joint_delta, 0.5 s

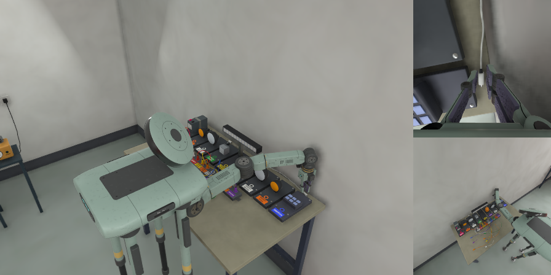R joints -5 99 88 42 87 96 -116, 899 -190 34, 4 0 -100, 98 -19 4, 17. Torso joints 615. Base. Camera -362 -976 1301, 49 68 -55, 81 -59 -1

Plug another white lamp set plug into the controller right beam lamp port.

R494489504513503488494500 B500500500
